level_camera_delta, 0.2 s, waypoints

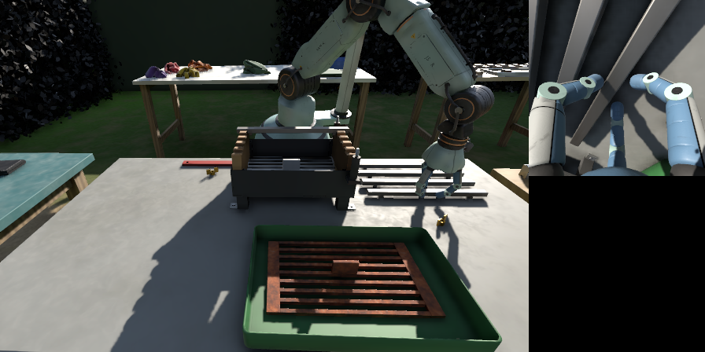R 452 421 635, 0 99 14, -5 14 -99, 38, tips 0 -27 146, 23 14 146, -23 14 146. Base. Camera 451, -1 50 87, 100 2 0

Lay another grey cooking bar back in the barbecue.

R500511500500500500499t500500500i500500500m500500500
